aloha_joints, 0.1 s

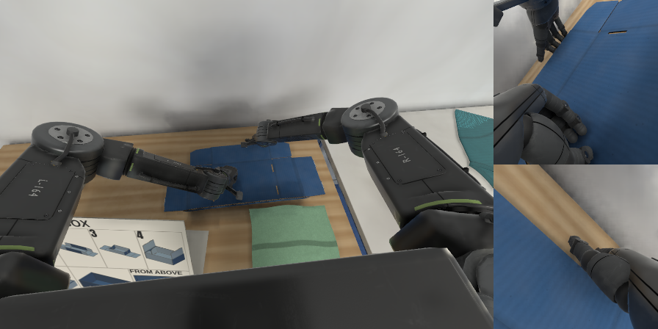R joints 77 18 -121 68 54 -40 78, 593 -101 4, -14 0 -99, 99 2 -14, 0, tips 54 80 67, 19 68 88, 4 71 93, -11 66 89, -27 87 86. L joints 77 21 -126 104 18 -53 101, 445 16 15, 0 0 -100, -92 38 0, 12, tips 12 -27 104, 18 -51 105, 4 -52 105, -10 -53 102, -24 -54 92. Torso joints 772. Base. Head -6 57. Camera 122 -7 648, 54 -5 -84, -10 -99 0
[1.343, 0.369, -2.201, 1.814, 0.310, -0.920, 1.759, 0.15, 0.012, -0.027, 0.104, 0.018, -0.051, 0.105, 0.004, -0.052, 0.105, -0.010, -0.053, 0.102, -0.024, -0.054, 0.092, 1.344, 0.318, -2.118, 1.190, 0.951, -0.699, 1.359, 0.00, 0.054, 0.080, 0.067, 0.019, 0.068, 0.088, 0.004, 0.071, 0.093, -0.011, 0.066, 0.089, -0.027, 0.087, 0.086, 0.772, 0.000, 0.000, 0.000, -0.101, 1.001]

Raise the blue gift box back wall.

[1.333, 0.366, -2.204, 1.803, 0.305, -0.917, 1.761, 0.00, 0.015, -0.048, 0.096, 0.017, -0.042, 0.101, 0.003, -0.047, 0.103, -0.010, -0.053, 0.102, -0.023, -0.053, 0.092, 1.347, 0.320, -2.117, 1.196, 0.946, -0.702, 1.363, 0.00, 0.054, 0.081, 0.067, 0.019, 0.068, 0.088, 0.004, 0.071, 0.093, -0.011, 0.066, 0.089, -0.027, 0.086, 0.087, 0.771, 0.000, 0.000, 0.000, -0.100, 1.000]
